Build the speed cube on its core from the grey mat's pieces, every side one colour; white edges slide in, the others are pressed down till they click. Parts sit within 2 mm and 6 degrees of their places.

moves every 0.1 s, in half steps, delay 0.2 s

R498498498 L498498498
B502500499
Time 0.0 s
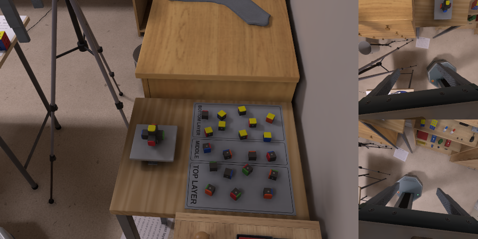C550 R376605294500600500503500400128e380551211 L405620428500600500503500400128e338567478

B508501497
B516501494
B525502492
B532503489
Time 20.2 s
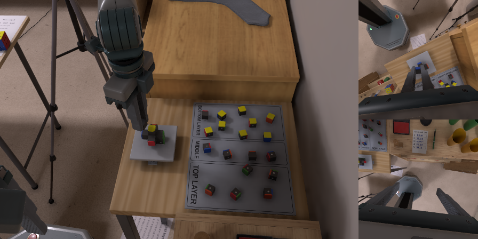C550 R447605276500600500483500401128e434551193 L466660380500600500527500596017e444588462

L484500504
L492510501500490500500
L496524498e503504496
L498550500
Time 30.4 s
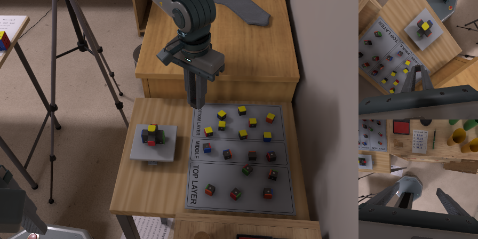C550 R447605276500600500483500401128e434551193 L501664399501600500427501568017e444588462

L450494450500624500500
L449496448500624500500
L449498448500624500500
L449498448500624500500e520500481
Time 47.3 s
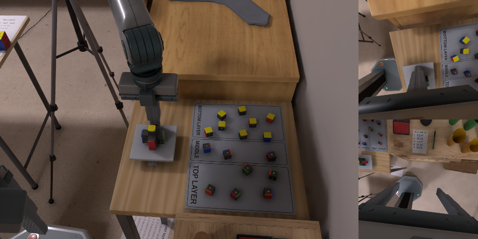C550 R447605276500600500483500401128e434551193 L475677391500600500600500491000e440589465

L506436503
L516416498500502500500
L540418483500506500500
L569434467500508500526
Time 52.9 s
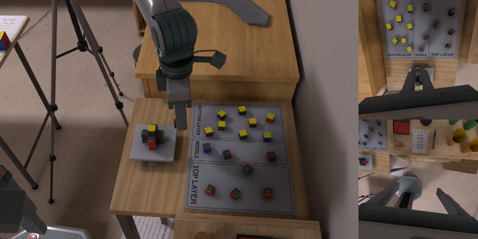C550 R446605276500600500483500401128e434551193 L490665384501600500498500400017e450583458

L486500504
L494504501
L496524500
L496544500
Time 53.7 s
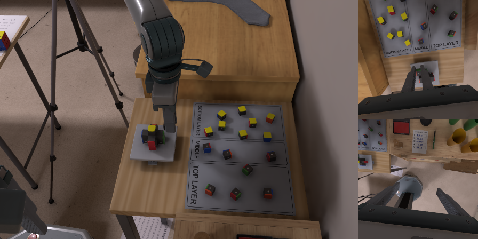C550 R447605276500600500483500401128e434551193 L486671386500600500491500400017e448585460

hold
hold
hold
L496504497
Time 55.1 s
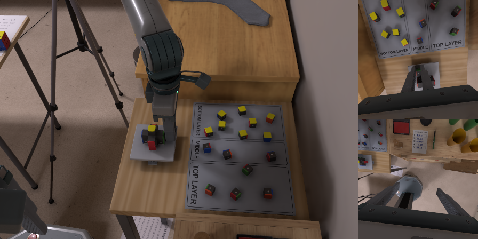C550 R447605276500600500483500401128e434551193 L485677384500600500491500400017e448589458

hold
hold
hold
hold
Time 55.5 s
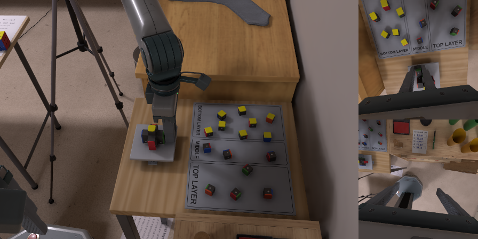C550 R447605276500600500483500401128e434551193 L485677384500600500491500400024e449589458

L508498499e507492495
L520498498
L524498497
L520498496
L512498497
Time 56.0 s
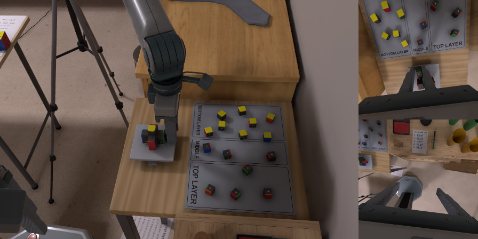C550 R447605276500600500483500401128e434551193 L488677384500600500491500400024e450588457

hold
hold
hold
L498498500500500500476
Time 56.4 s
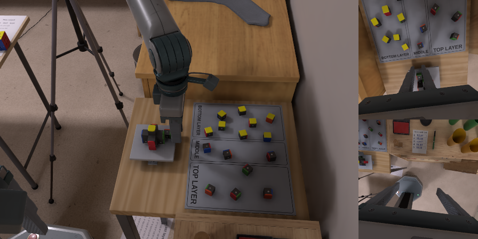C550 R447605276500600500483500401128e434551193 L489677384500600500491500400024e451588456

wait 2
L498498498
L496498498
L490498499
L482498500
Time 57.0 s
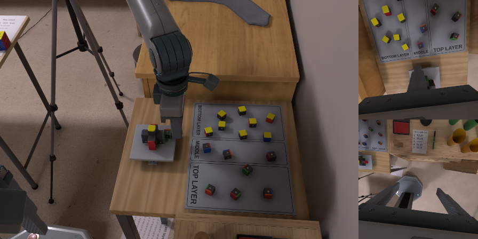C550 R447605276500600500483500401128e434551193 L489678384500600500491500400000e451588456

L478498501
L476498501
L480498500
L484498500
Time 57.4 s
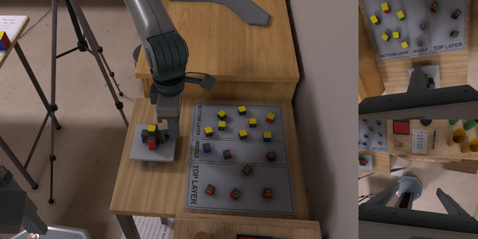C550 R447605276500600500483500401128e434551193 L487678384500600500491500400000e450588457

L488498499
hold
L494498501
L498494500
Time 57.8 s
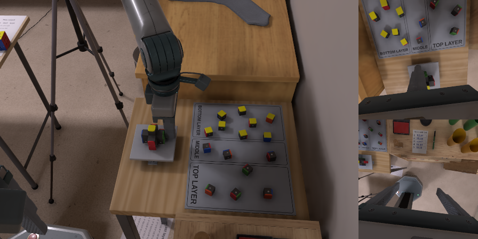C550 R447605276500600500483500401128e434551193 L485678384500600500491500400000e449588458

L502486500
L504476500
L502470504
L497472506
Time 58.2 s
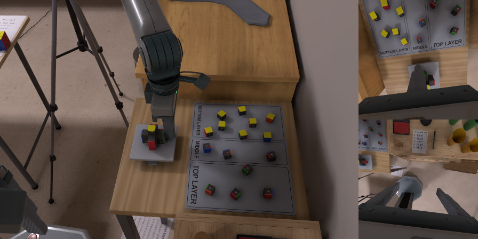C550 R447605276500600500483500401128e434551193 L485676384500600500491500400000e449587458

L491480507
L485488506
L478496503
L478502501
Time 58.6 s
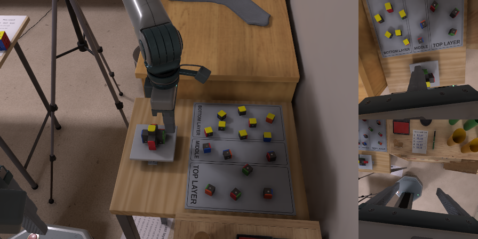C550 R447605276500600500483500401128e434551193 L485673385500600500491500400000e448586459

L482506500
L488506499
L494508501
L498510500
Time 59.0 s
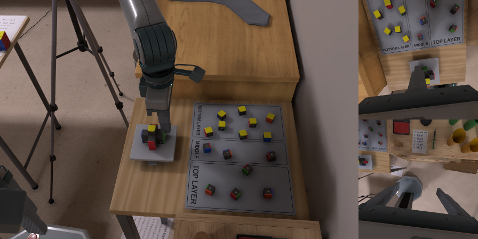C550 R447605276500600500483500401128e434551193 L482673386500600500491500400000e447586460

L498512500
hold
L498512500
hold
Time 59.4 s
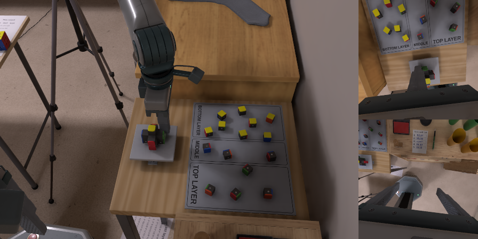C550 R446605276500600500483500401128e434551193 L482674386500600500491500400000e447586460

hold
L498498500
L498480500
L498458500
L500436498
L509432495500498500500
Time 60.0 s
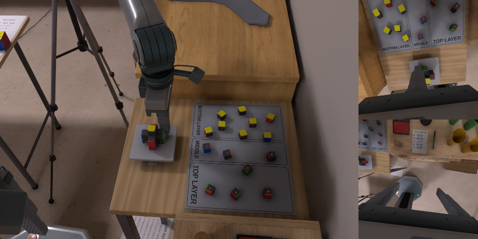C550 R447605276500600500483500401128e434551193 L482672386500600500491500400000e447586460

L527440489500494500500
L560460477500486500500
L595484466500478500526e554494447
L630514456500470500500
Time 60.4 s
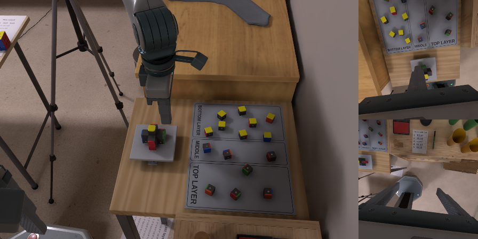C550 R446605276500600500483500401128e434551193 L484664385500600500493500400000e447583461

L649540450500466500500
L649560450500466498500
L637570453500468498500
L606562463500476498500
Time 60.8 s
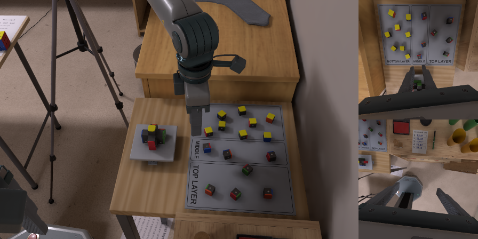C550 R447605276500600500483500401128e434551193 L507667378499600500511500401026e460585446

L575548475500482496500
L542528485
L519514494
hold
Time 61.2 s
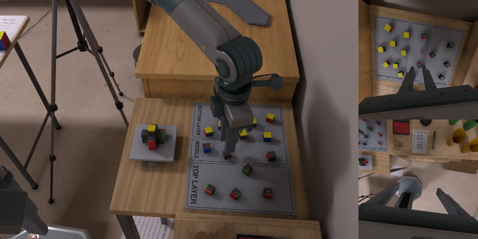C550 R447605276500600500483500401128e434551193 L522676373499600500522500403026e466590435

hold
hold
hold
L498508500
L498520500
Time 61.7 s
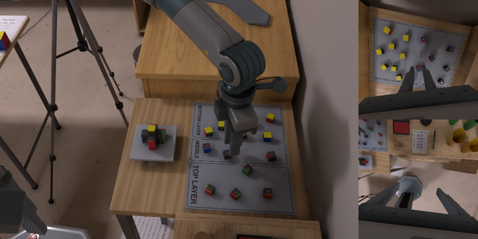C550 R447605276500600500483500401128e434551193 L523677372500600500523500403026e466590434

L498530500
L498534500
L496530500
L498522498
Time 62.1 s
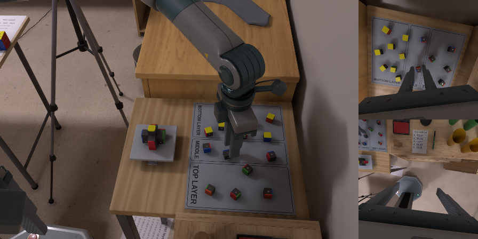C550 R447605276500600500483500401128e434551193 L523680373500600500523500403026e466592434

L498512498
L498506498
hold
L498500500
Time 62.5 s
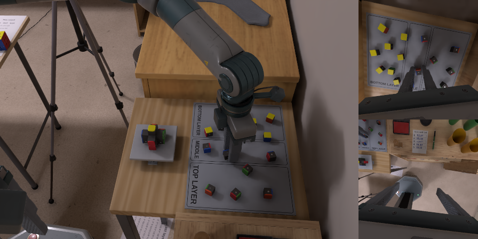C550 R447605276500600500483500401128e434551193 L523684372500600500523500403026e466594433

L498498500502500500486
hold
hold
L498498498500500500500
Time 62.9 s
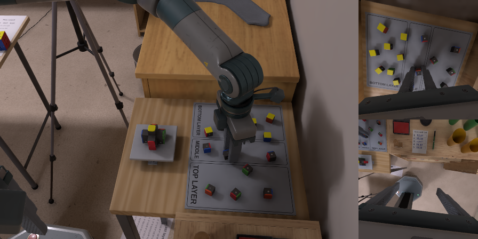C550 R447605276500600500483500401128e434551193 L523684373500600500523500403017e466594433

L498498498500500500492
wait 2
L496484500500498500500
L492466503500496500500
L475432509500484500500
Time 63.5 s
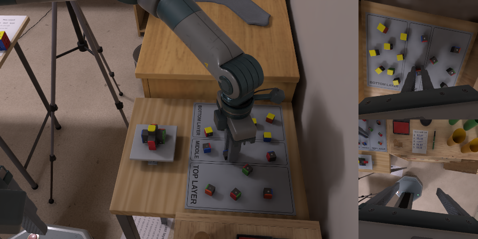C550 R447605276500600500483500401128e434551193 L523684372500600500523500403017e466594433

L454404518500470500500
L421386530500448500500
L392388539500430502500e454448584
L371412546498416502500e441456592
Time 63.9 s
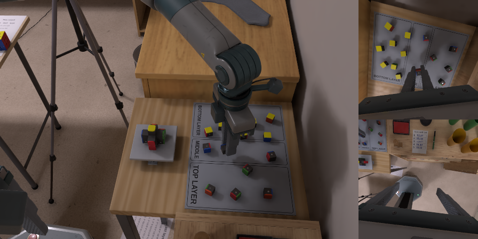C550 R447605276500600500483500401128e434551193 L519674374501600500533500405017e464588440

L359440551498408502500
L353468554500404502500
L351486554500402502500
L355496552500404504500
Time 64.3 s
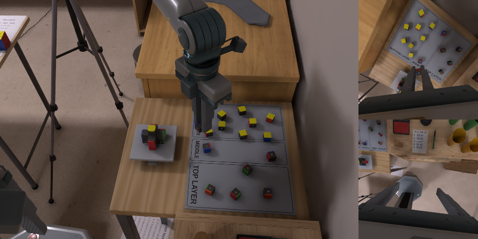C550 R446605276500600500483500401128e434551193 L503661380501600500565499424017e456583451

L365500549498410502500
L388500540498426502500
L415500529500444502500
L446498517500466502500
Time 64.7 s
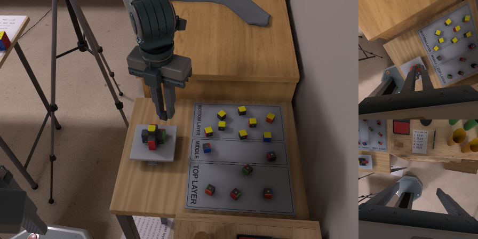C550 R447605276500600500483500401128e434551193 L478660389501600500596499472017e440582467

L471500508500482502500
L488508503
L494522501
L496550500
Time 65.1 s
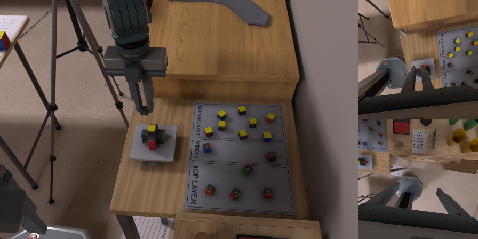C550 R447605276500600500483500401128e434551193 L470660392500600500600500490017e436582469

L496572498e509524489
L498576498
L498564498
L498540498
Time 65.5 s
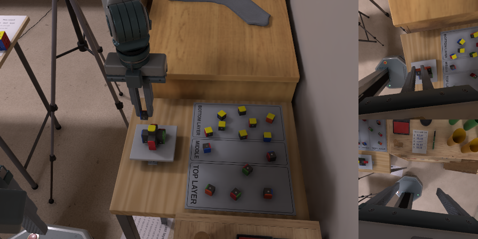C550 R447605276500600500483500401128e434551193 L470668392500600500600500491017e436585469

hold
hold
hold
hold
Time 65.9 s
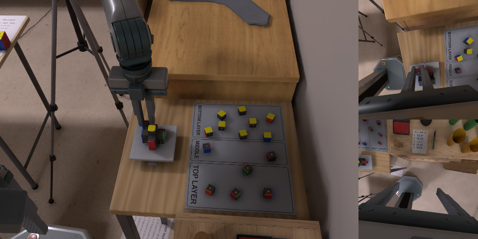C550 R447605276500600500483500401128e434551193 L470675392500600500600500491017e437587468

L500504498
L502510496
L503512496
L505508495
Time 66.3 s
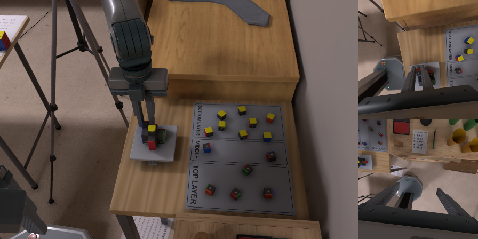C550 R447605276500600500483500401128e434551193 L470675392500600500600500491017e437587468

L504504498
L502502498
hold
hold
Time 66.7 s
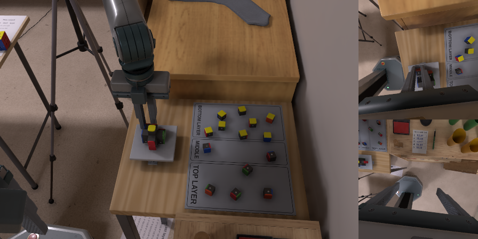C550 R447605276500600500483500401128e434551193 L471677392500600500600500491017e438588467

hold
L498498500500500500510
L498498500500500500507
hold
hold
